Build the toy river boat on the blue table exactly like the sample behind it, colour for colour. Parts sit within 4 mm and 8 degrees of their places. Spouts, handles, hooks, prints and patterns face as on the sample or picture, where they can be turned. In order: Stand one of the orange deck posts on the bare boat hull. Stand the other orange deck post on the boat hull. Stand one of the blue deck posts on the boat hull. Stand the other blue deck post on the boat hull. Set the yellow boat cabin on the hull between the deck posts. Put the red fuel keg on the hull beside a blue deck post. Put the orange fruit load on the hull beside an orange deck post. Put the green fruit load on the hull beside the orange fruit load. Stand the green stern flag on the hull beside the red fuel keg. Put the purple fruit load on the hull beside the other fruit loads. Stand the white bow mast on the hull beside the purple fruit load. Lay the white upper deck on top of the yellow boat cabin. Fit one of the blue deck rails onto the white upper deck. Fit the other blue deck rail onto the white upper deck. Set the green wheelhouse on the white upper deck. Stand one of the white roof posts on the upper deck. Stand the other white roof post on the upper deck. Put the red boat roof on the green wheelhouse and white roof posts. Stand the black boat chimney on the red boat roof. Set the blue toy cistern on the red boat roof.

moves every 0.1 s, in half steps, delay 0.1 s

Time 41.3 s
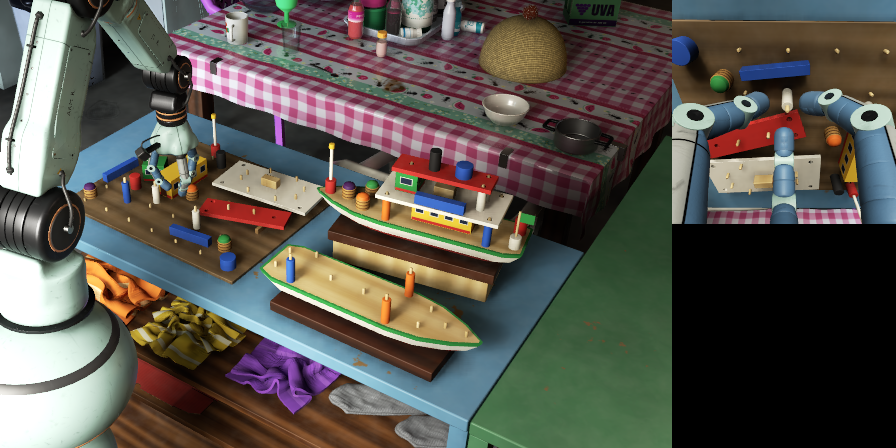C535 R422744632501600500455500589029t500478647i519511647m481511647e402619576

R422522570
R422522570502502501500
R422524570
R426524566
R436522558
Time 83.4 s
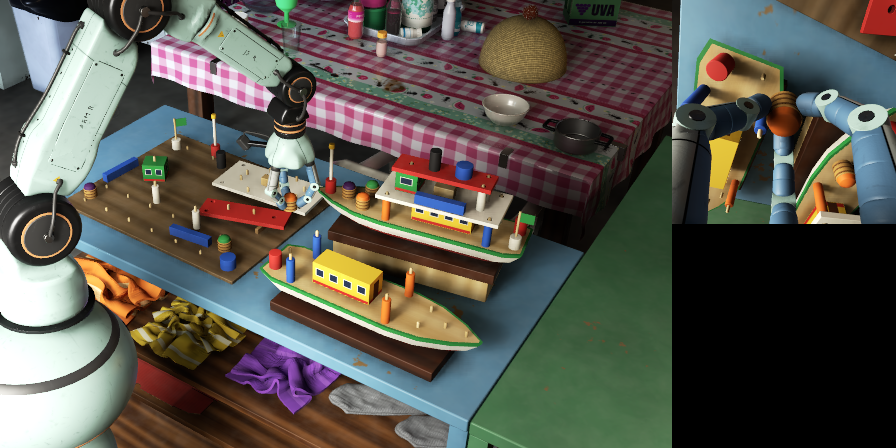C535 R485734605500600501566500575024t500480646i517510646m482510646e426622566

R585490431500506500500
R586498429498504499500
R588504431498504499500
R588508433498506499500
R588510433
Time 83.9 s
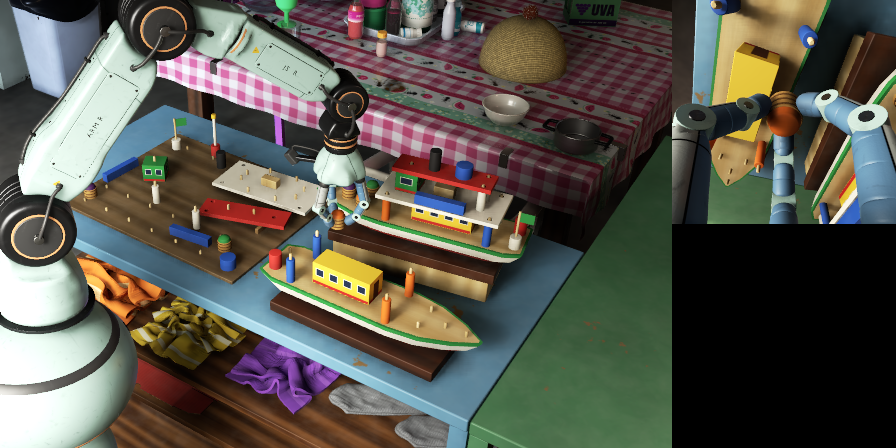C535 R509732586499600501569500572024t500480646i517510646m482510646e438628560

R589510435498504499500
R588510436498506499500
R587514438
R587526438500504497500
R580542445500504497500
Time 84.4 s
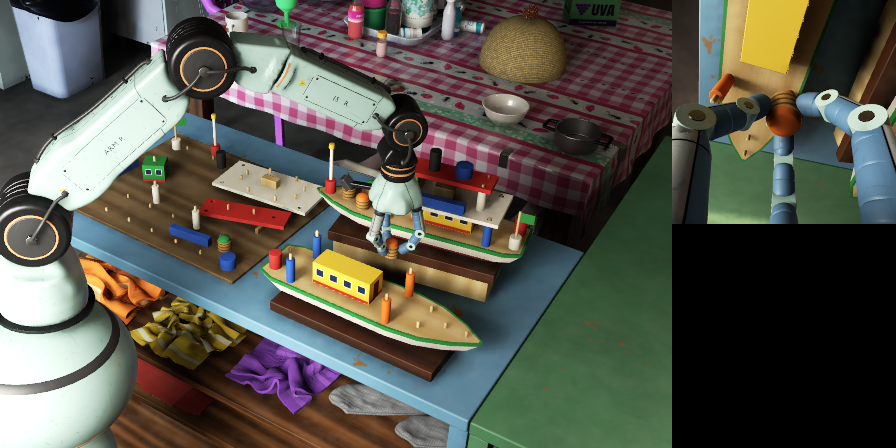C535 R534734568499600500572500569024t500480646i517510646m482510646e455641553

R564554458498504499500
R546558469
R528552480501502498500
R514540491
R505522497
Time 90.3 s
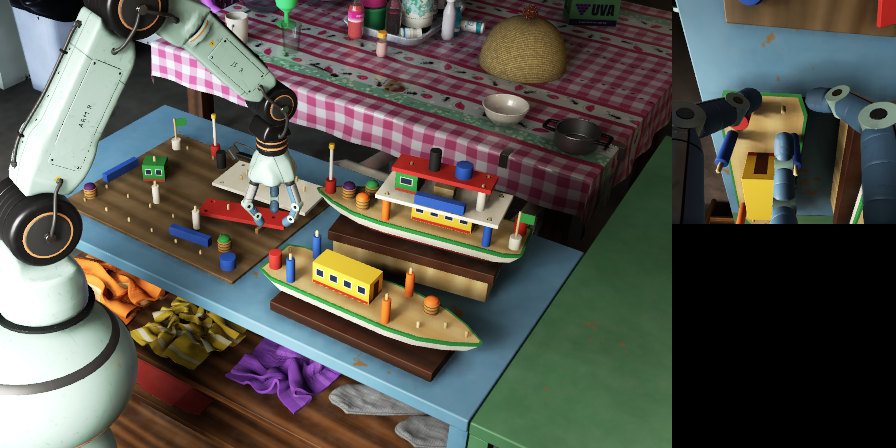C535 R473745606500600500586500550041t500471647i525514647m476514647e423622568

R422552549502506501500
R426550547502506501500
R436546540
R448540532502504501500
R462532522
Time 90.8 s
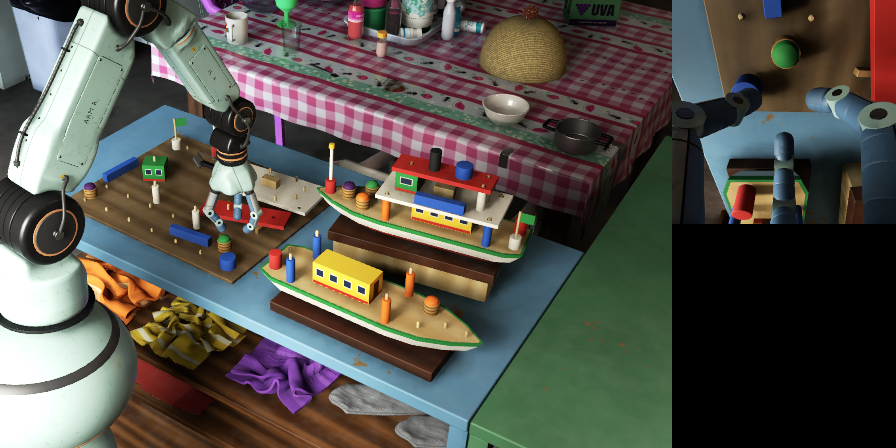C535 R453759618500600500589500546041t500471647i525514647m476514647e420626579

R475522516500502500500
R489510509
R497502503
hold
hold
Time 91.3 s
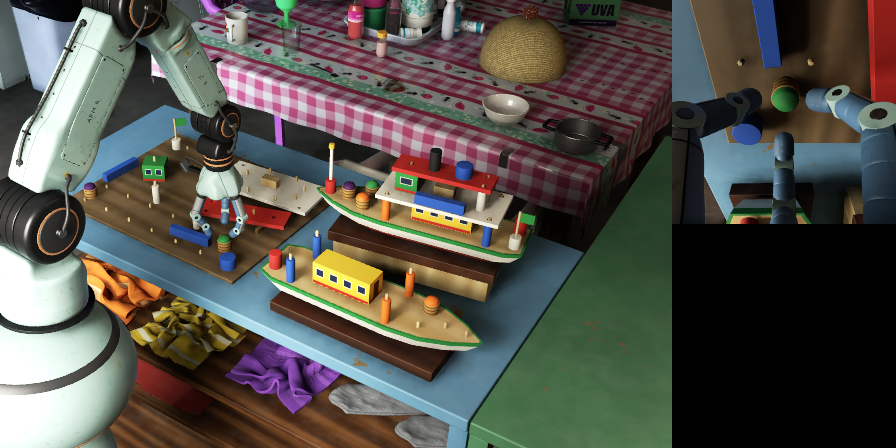C535 R447764622500600500590500544041t500471647i525514647m476514647e419629584

R503512500
R504526501
R503530503
R500528500
R498522499
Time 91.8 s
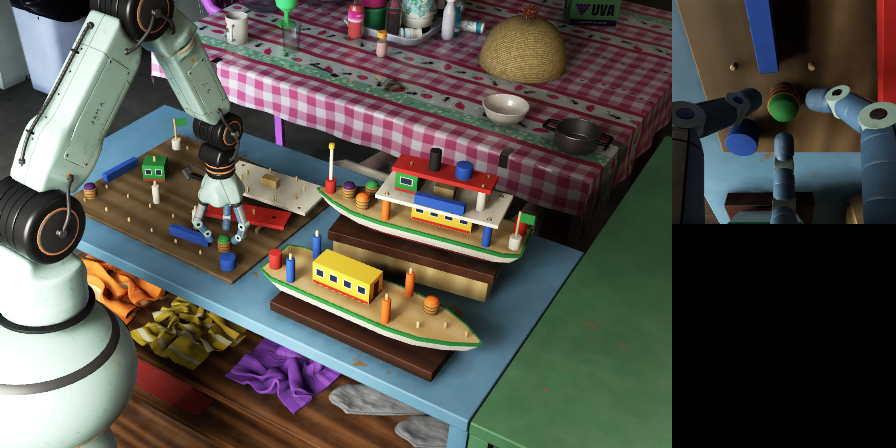C535 R448769623500600500590500544041t500471647i525514647m476514647e422631586

R500520500
R500512500
R500508500
hold
R500502500
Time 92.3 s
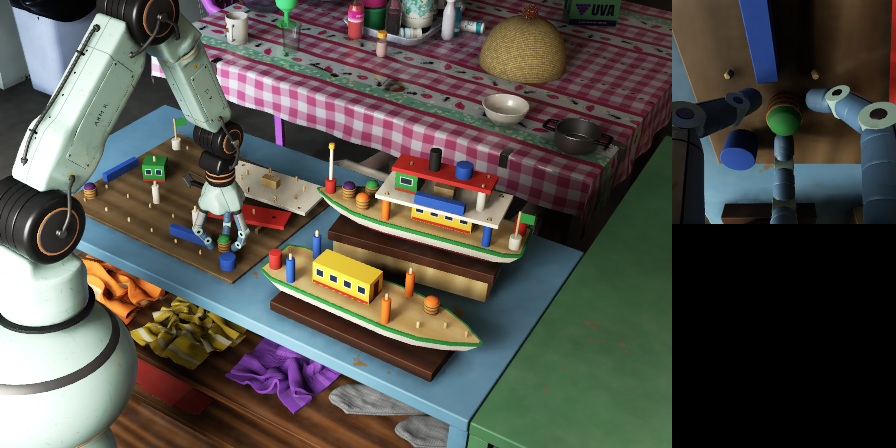C535 R448773622500600500590500544041t500471647i525514647m476514647e423634589

Rt500506500i495497500m505497500
hold
Rt500506500
Rt500506500i495497500m505497500
Rt500506500i495497500m505497500
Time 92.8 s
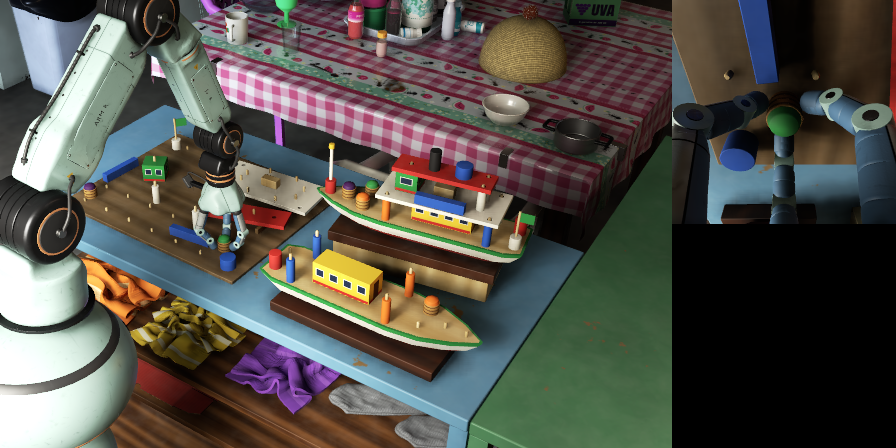C535 R448773622500600500590500544030t500478647i520511647m480512647e423634589

Rt500506500i495497500m505497500
Rt500503498i496498498m504498498
Rt500506497i492496496m508495496
Rt500509495i488493493m512493493
hold
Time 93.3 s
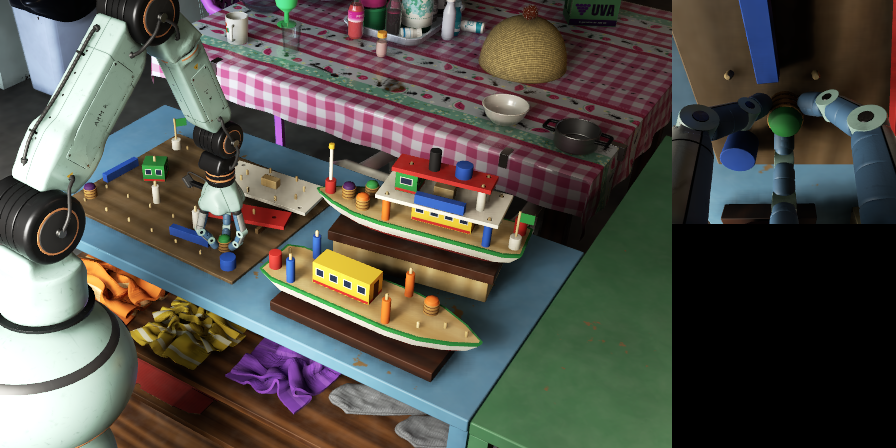C535 R448773622500600500590500544024t500481647i518510647m482510647e423634589

hold
hold
R503480497
R508460494
R527446478
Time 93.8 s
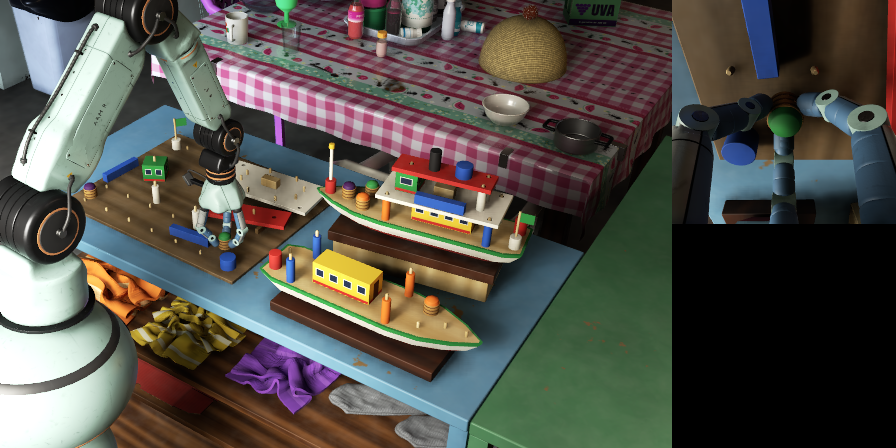C535 R448770622500600500590500544024t500481647i518510647m483510646e423633588

R546444463
R561444452
R568446448500500500500
R569446446
R569446443
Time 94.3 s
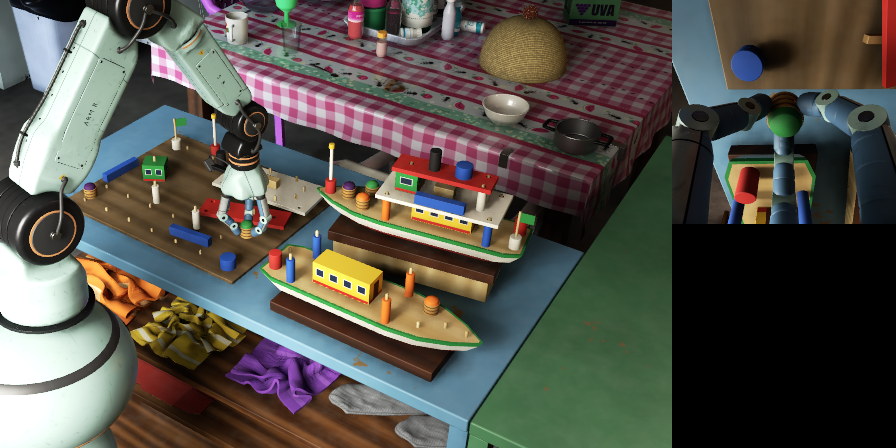C535 R463755611500600501590500544024t500481647i518510647m483510646e423625575

R571448443
R571452443
R574454443498498499500
R573460442
R575464439
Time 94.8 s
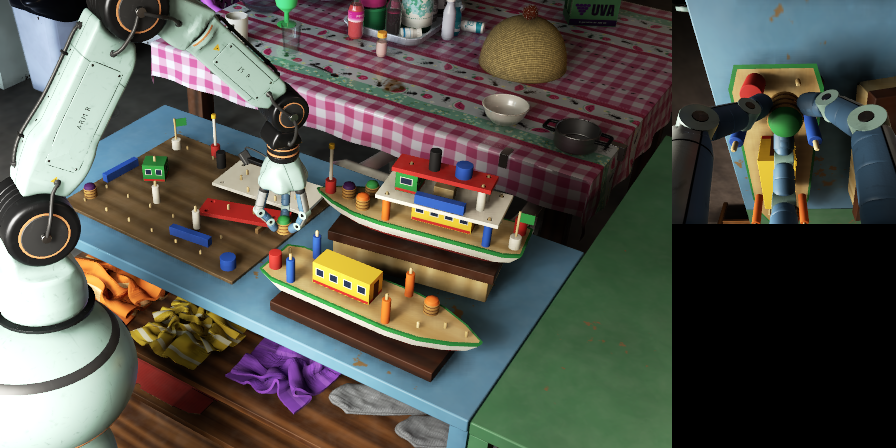C535 R483741595500600501589500545024t500481646i518510647m483510646e425621564

R575470439
R580478437
R581488435
R581496435
R580502437
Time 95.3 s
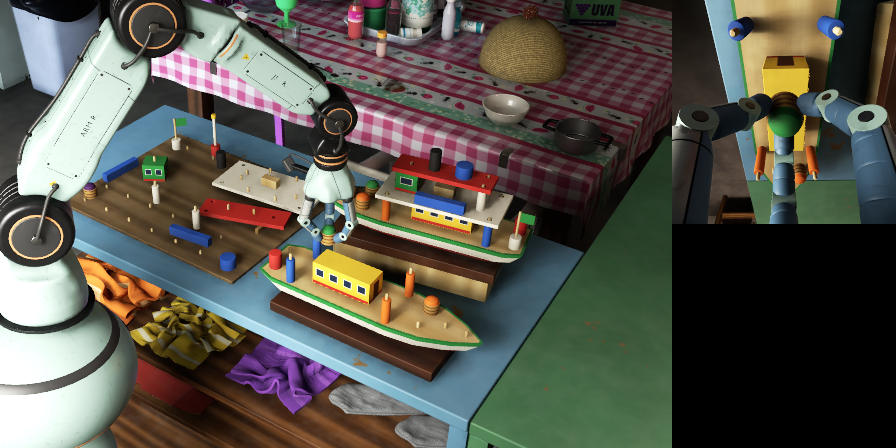C535 R504735577500600501589500545024t500481646i518510647m483510646e434624557

R581504435
R582506434498498499500
R581508435
R581510435
R577522437
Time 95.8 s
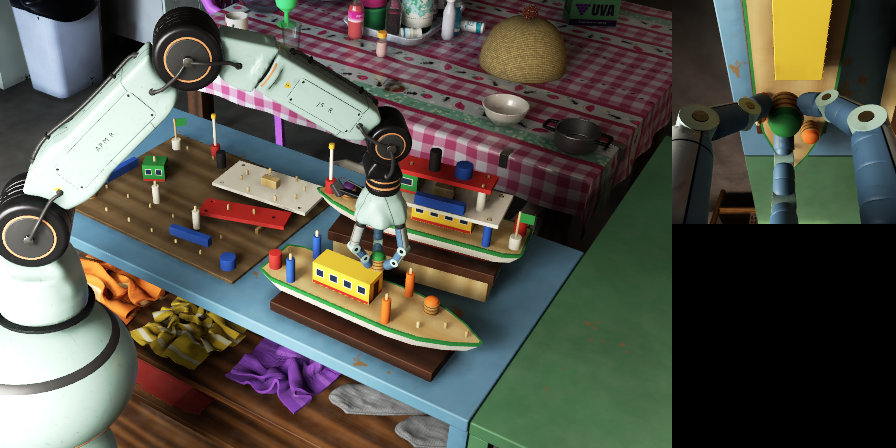C535 R527736559500600501589500546024t500481646i518510647m483510646e448634550

R569538443
R554548457
R542552468
R524546481
R512538489
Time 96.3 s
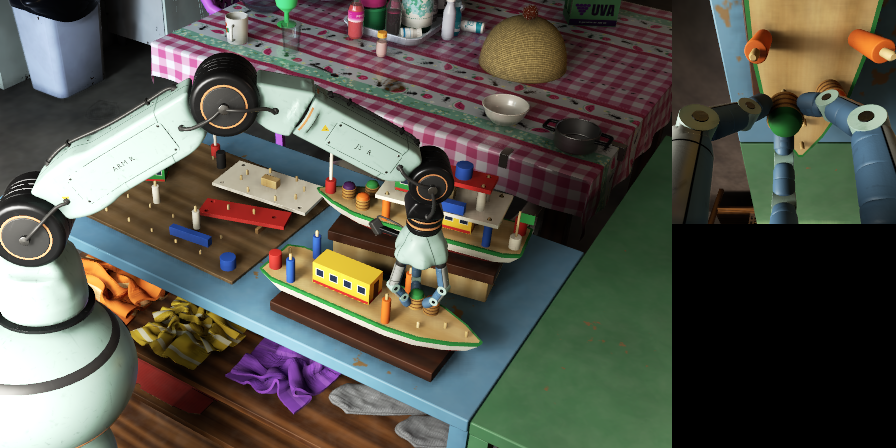C535 R542747547500600501589500546024t500481646i518510647m483510646e462649544

R505520497
hold
hold
hold
R500500500
R500504500
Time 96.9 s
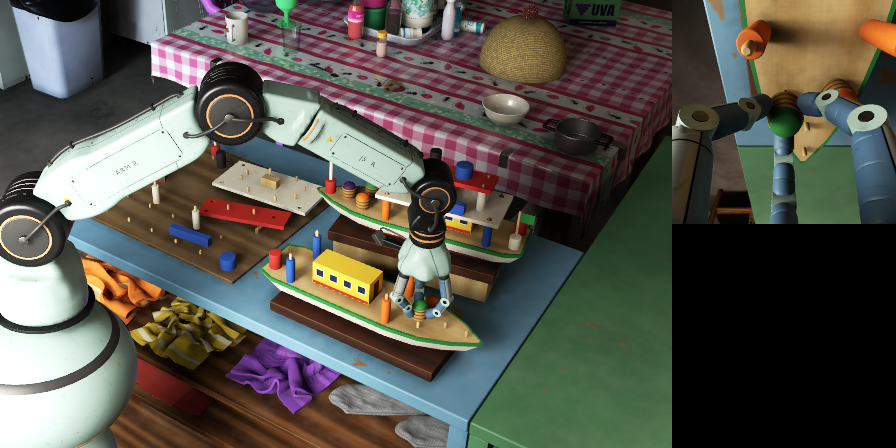C535 R544751546500600500589499546024t500481646i518510647m483510646e465652543

R500508500m511495495
R500510500
R500508500
R500506500
R500508500
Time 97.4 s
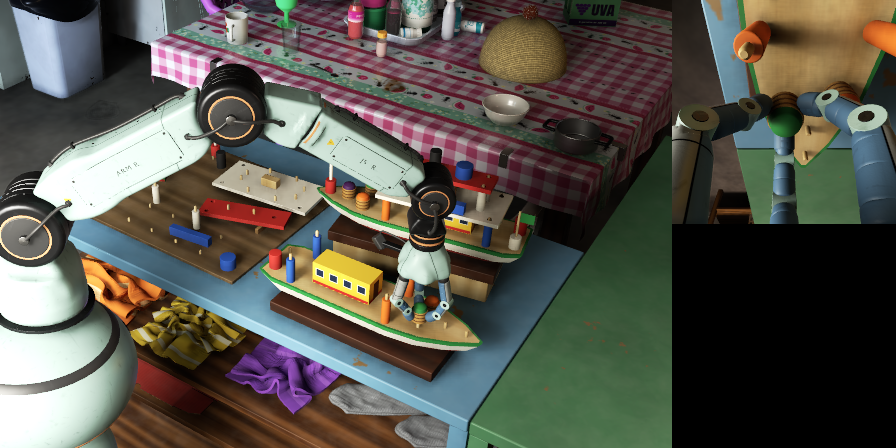C535 R544753546500600500589500546024t500481646i518510647m483511646e465653543

R500508500
R500508500
R500510500
R500510500
R500510500
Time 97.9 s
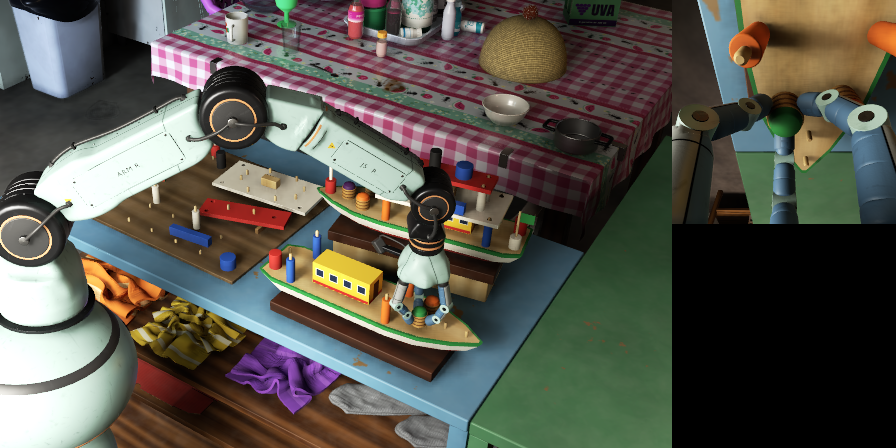C535 R544755546500600500589499546024t500481646i518510647m483511646e466654543

R500510500
R500510500
R500508500
hold
hold
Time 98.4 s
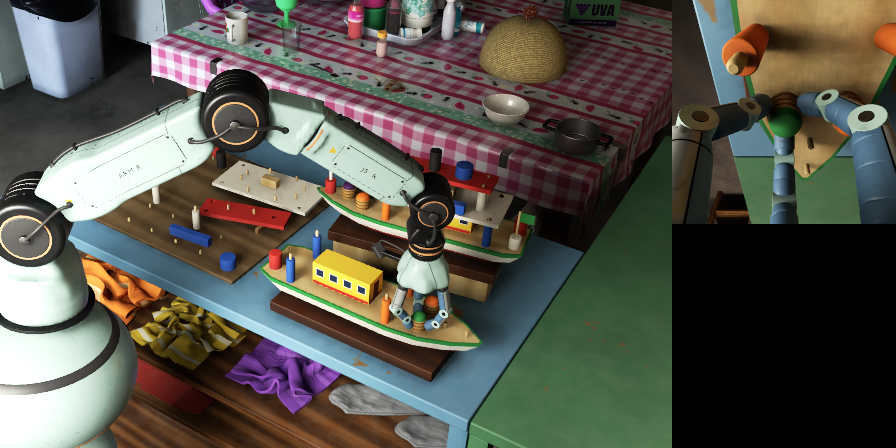C535 R544757546500600500589499546024t500481646i518510646m483511646e466655543

R500502500t500506497i491495496m508496496
Rt500502499i497498499m503498499
Rt500499500i501500500m499500500
Rt500497500i503502500m497502500
Rt500495500i504502500m496503500
Rm497502500
Rt500497500
Rt500498500
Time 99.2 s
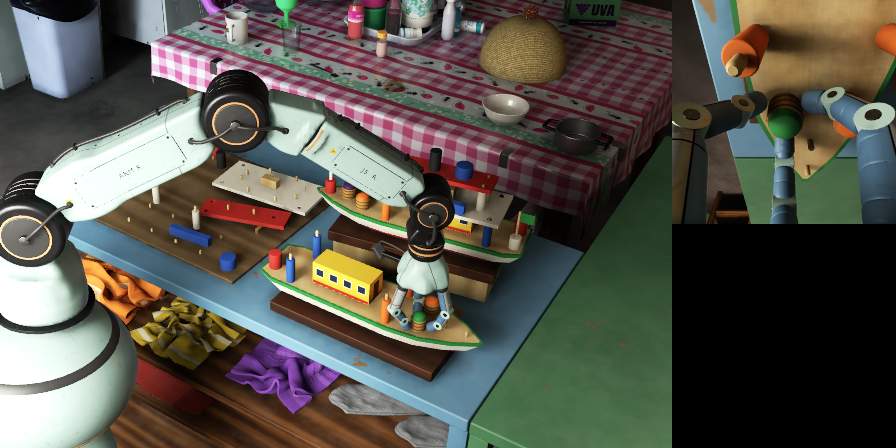C535 R544758546500600500589499546034t500475646i522512647m478513647e467655543

R500496500
R500478500
R497458503
R490436515
R479424530503502500500
R462432549503504500500
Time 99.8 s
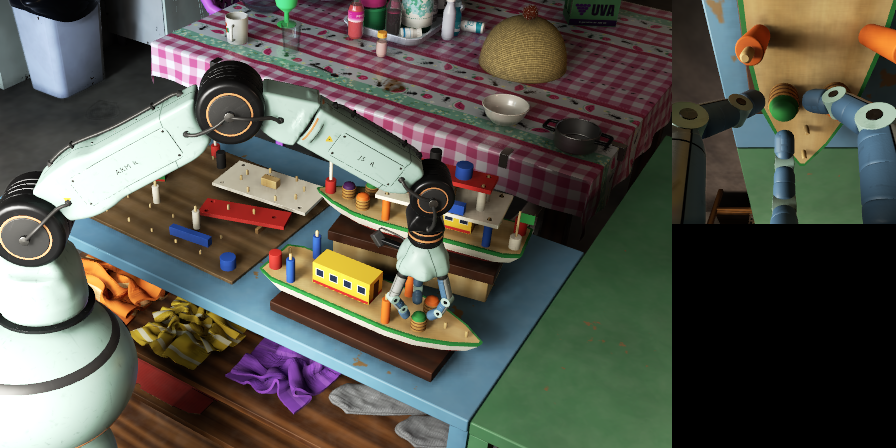C535 R543749547501600501589499546035t500474646i522512647m478513647e463650544

R449444567503504500500
R441462579503504500500
R437476583504504498500
R436482585506504500500
R435482586504506501500
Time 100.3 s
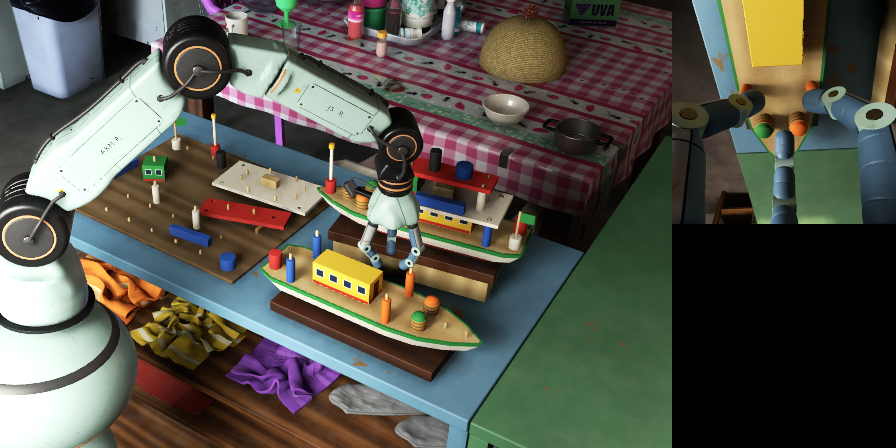C535 R529736566502600503590496543035t500474646i522512647m478513647e450636551

R436484585504506501500
R437486583504504498500
R435486586506504500500
R436486585506504500500
R436486585506504500500
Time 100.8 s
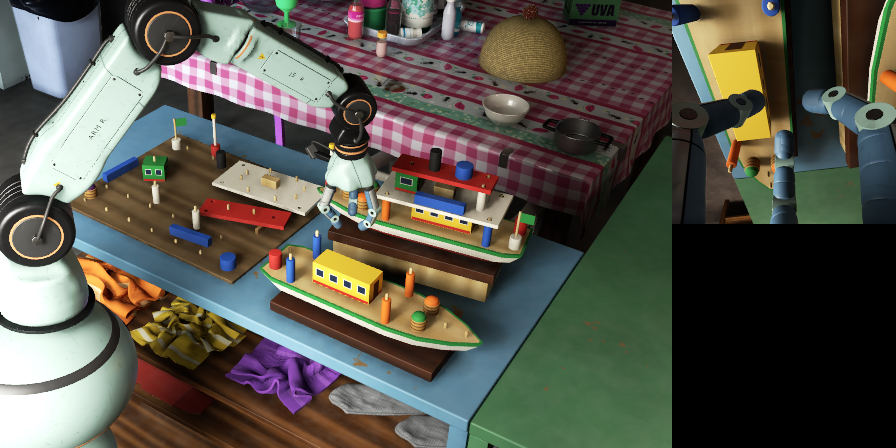C535 R511731589503600507592494538035t500474646i522512647m478513647e437627559

R436486585504506501500
R436488585503506500500
R436490585504504498500
R436490585506504500500
R436492585506504500500
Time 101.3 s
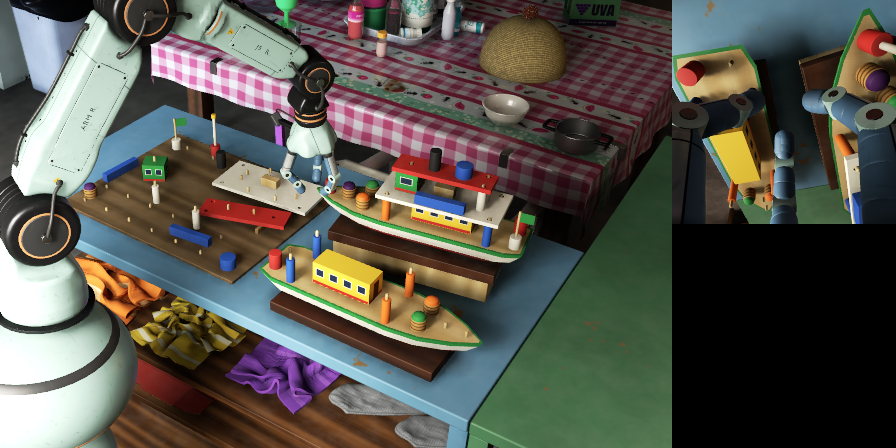C535 R493728613505599510594492533035t500474646i522512647m478513647e426623566

R437498583506504500500
R437504586506504500500
R435510586504504501500
R436514585504504501500
R437516583506504500500
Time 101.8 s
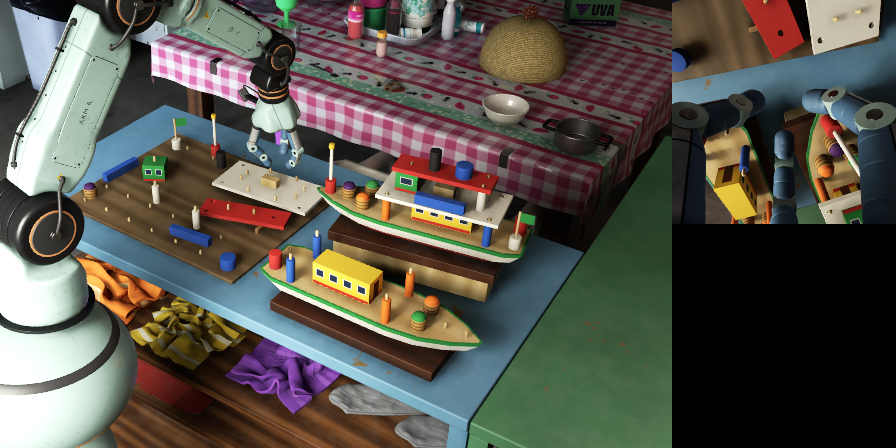C535 R475728636506599514595490529035t500474646i522512647m478513647e419623574

R437518583506504500500
R437518583506506500500
R436518585506506500500
R436518585506504500500
R436520585506504500500
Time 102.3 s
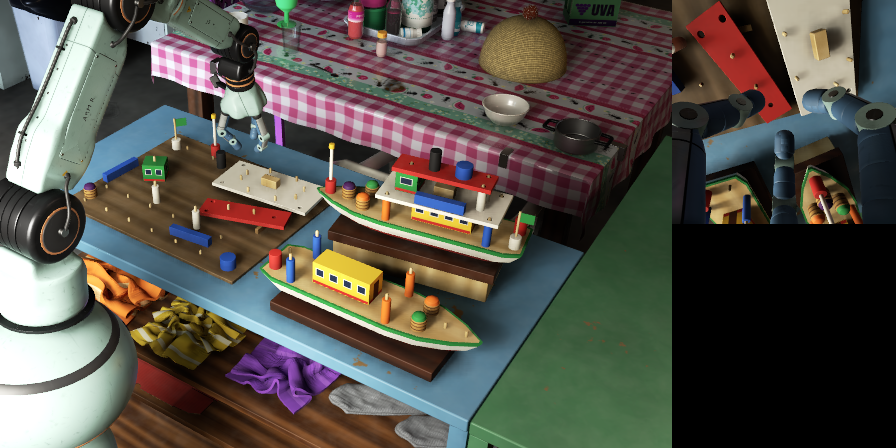C535 R457733660508598517596488524035t500474646i522512647m478513647e415627585

R437520583506504500500
R437518583506504500500
R436520585506504500500
R437520583506504500500
R437520583506504500500
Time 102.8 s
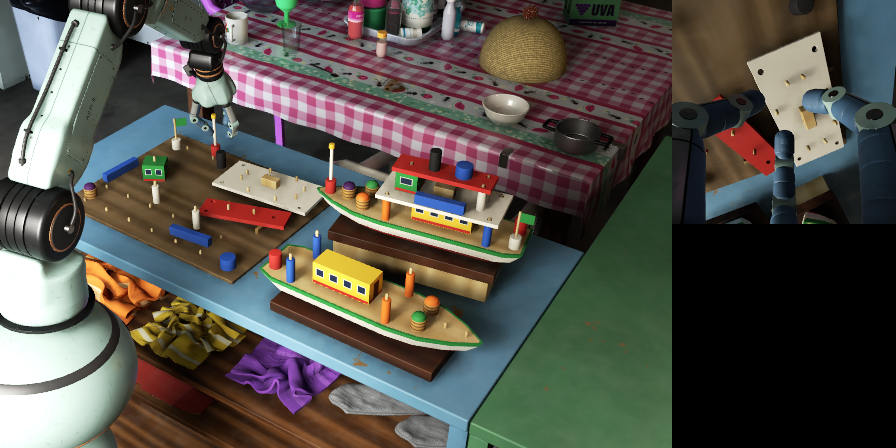C535 R440738683509597521597487519035t500474646i522512647m478513647e409636598

R437520583506504500500
R437522583506504500500
R437524583506504500500
R437524581506504500500
R437522581506504500500
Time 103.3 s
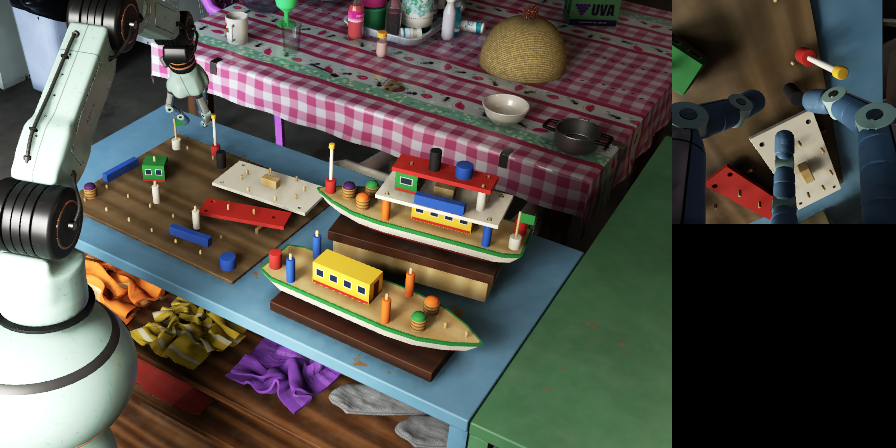C535 R422744706510596524598486515035t500474646i522512647m478513647e402650612

R445520572506504500500
R454520561506504500500
R468516546
R475512534
R486508519
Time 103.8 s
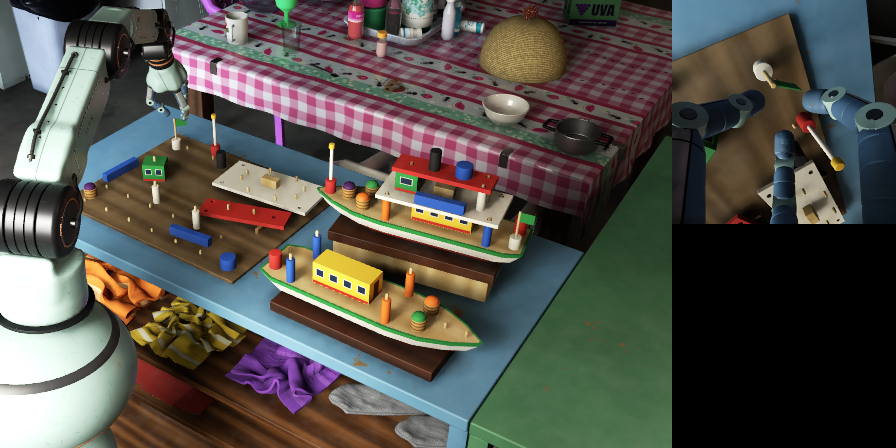C535 R408749724511596527598485510035t500474646i522512647m478513647e395669623

hold
hold
hold
R498518499
R494536498
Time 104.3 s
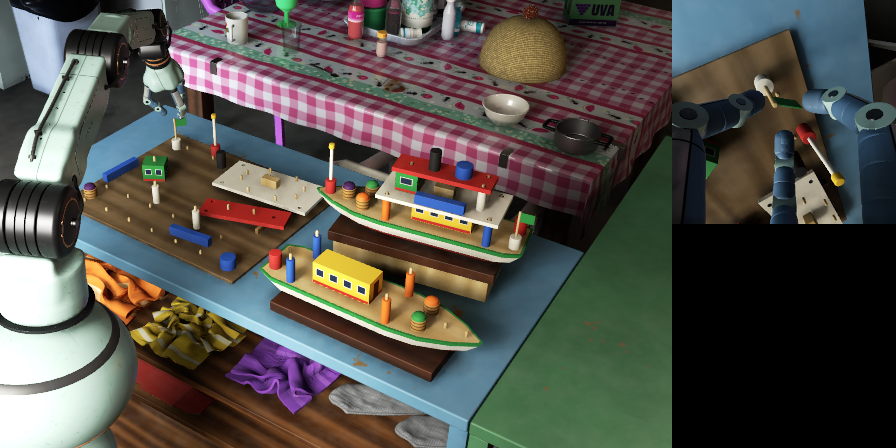C535 R406750726511595528598485511035t500474646i522512647m478513647e394673624

R496540499
R498532499
R500534500502500501500
R500542500
R500544500
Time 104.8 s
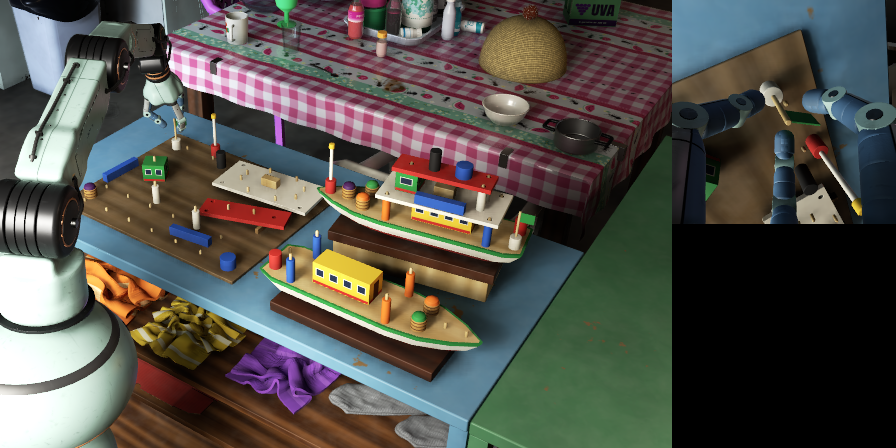C535 R406760726511595528598486511035t500474646i522512647m478513647e393676625

R500542500
R500538500
R500528500
R500520500
R500514500
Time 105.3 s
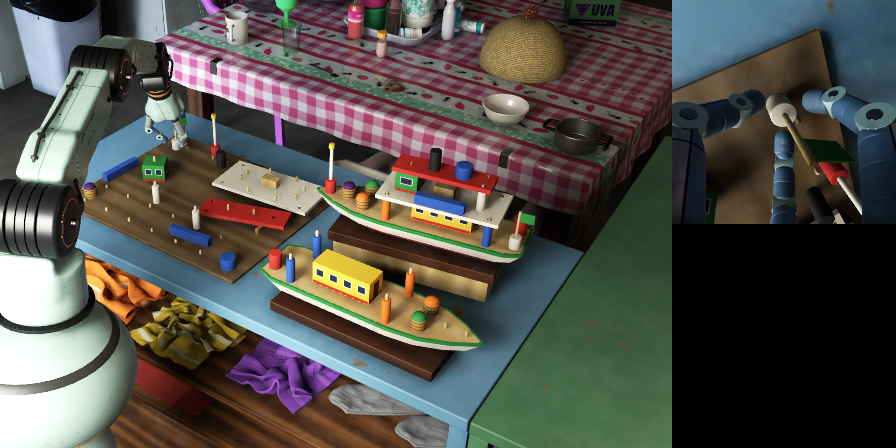C535 R406770726511595528598486510035t500474646i522512647m478513647e394682627

R500508500
hold
hold
Rt500505500i495498500m504497500
hold
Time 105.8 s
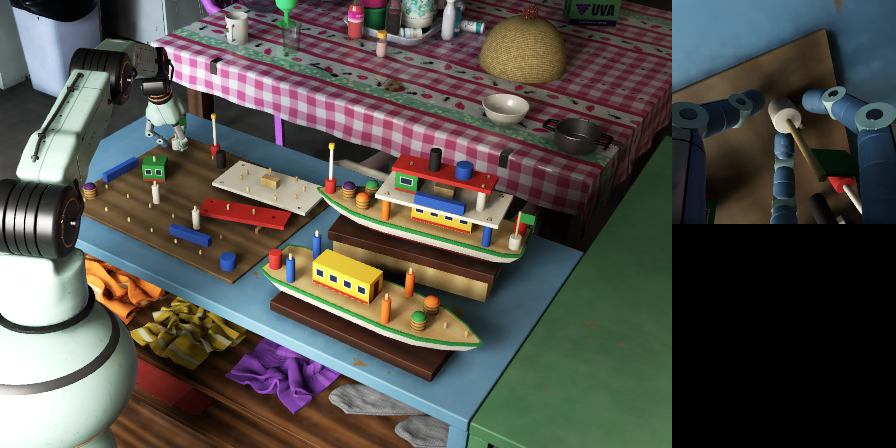C535 R406772726511595528598486510035t500474646i522512647m478513647e394683627

Rt500505500m504497500
Rt500505500i495497500m505497500
Rt500505500i496497500m505497500
Rt500505500i496497500m505497500
Rt500501500i498499499m502499499
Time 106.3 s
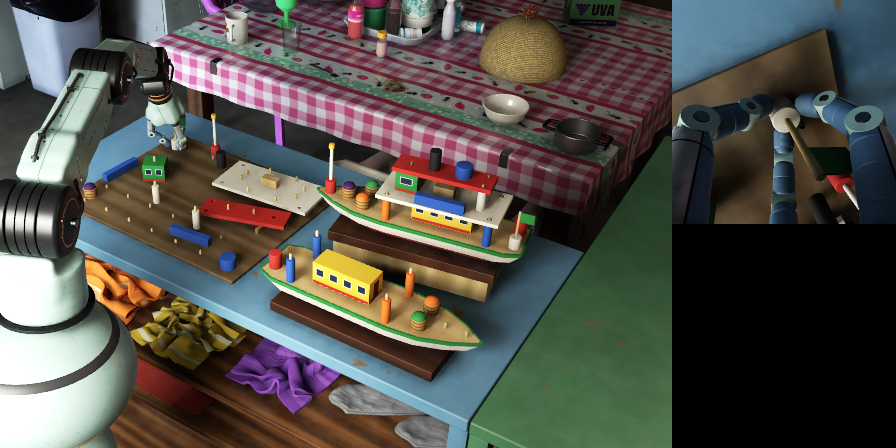C535 R406772726511595528598486510021t500482647i516509647m484509647e394683627

Rt500504498i494497497m506497497
Rt500507496i489494494m510494494
Rt500509496i488494494m512493494
Rt500508496
hold
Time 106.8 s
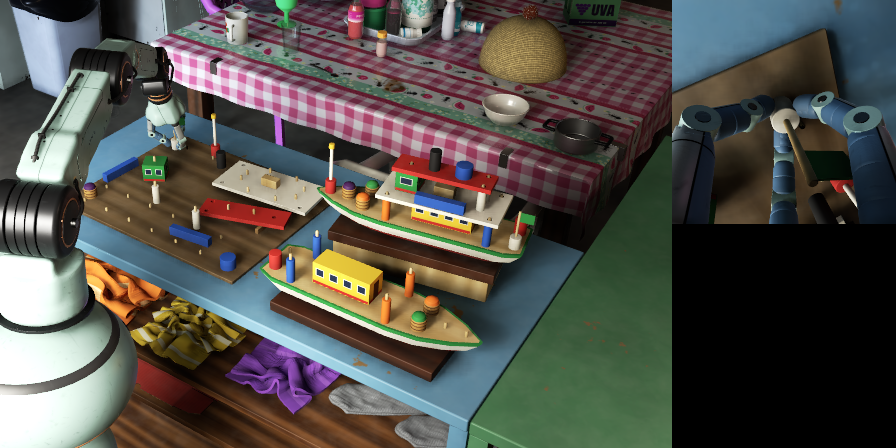C535 R406772726511595528598486511018t500483646i515508646m485509647e394683627

hold
R505480494498498499500i490494495
R512462484498492499500
R525458463496482499500
R536464441491472498500
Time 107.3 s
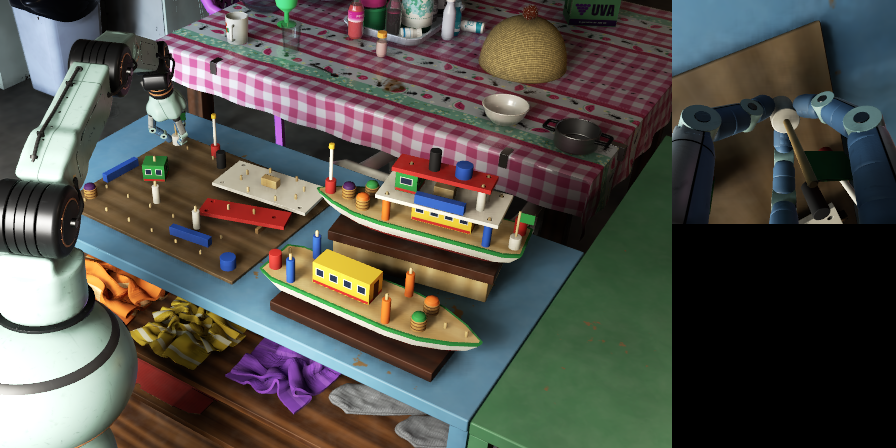C535 R407767724510596528598485515018t500483646i515508646m485509647e394678626

R544468429491468498500
R548470425491464498500
R548472425491464498500
R549474423491464498500
R548474425490464499500
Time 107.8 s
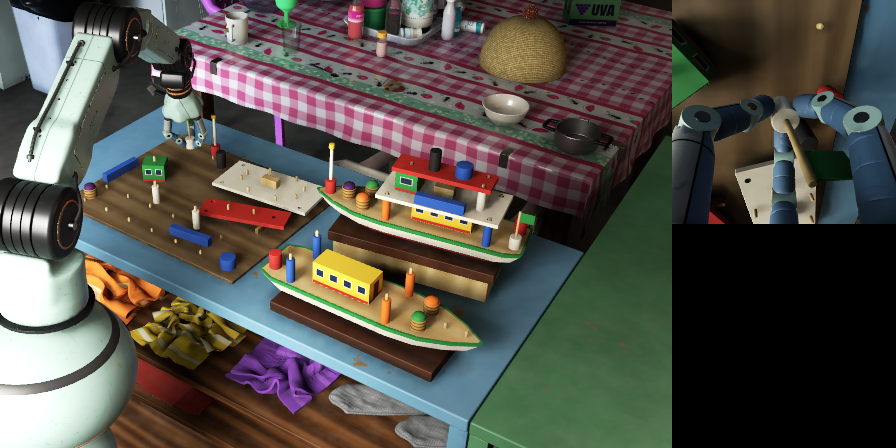C535 R420759704505597524587484546018t500483646i515508646m485509647e402657616

R548474425490464499500
R548476425491464498500
R548476425493462499500
R548478425493462499500
R549478423493462499500
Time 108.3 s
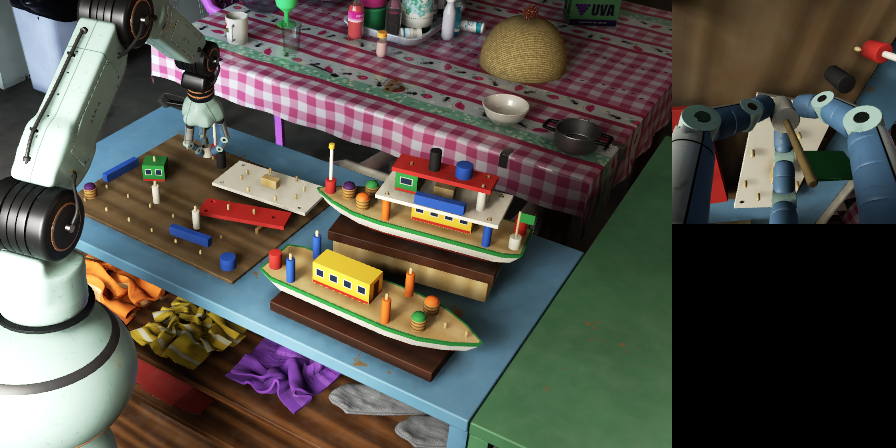C535 R433752682499598518565487575018t500483646i515508646m485509647e410643605

R546478426494464500500i489496495m510493494
R546478426496464502500
R549480423493462502500
R548482425493462502500
R548482425496462502500
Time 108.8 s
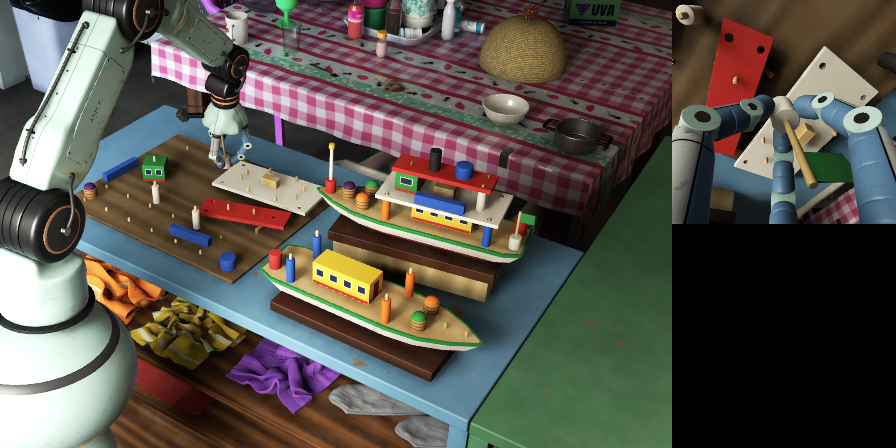C535 R446746661493599512535491593018t500483646i514509646m485508646e416634593

R546482426497464503500
R548484425497464503500
R548484425497464503500i491494495m511494494
R548486425497462503500
R548486425497462503500
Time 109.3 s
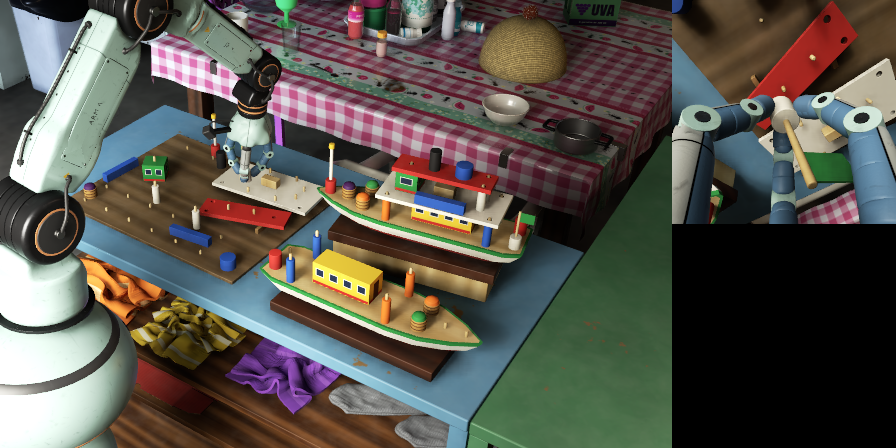C535 R459742640487599507501493600018t500483646i515509646m485508646e422629583

R548486425499462504500
R548486425499462504500
R549488423499464504500
R546492426500464506500
R546508426500464506500
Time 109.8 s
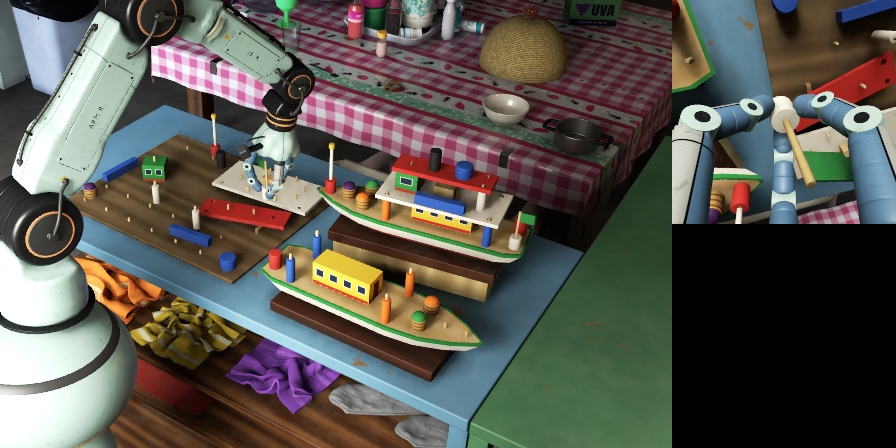C535 R473738619481598502466492594018t500483646i515508646m485508646e428627574

R546526429500464506500
R541540438500468506500
R531546450502476504500
R520544465500484503500
R513534479500490500500
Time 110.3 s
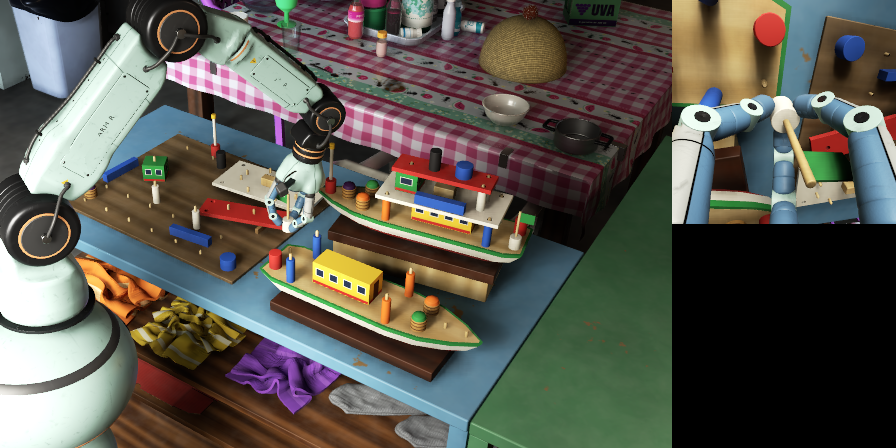C535 R483747602476597497442488580018t500483646i515508646m485508646e438632570

R505520491
hold
hold
hold
hold
R500504500500496500500
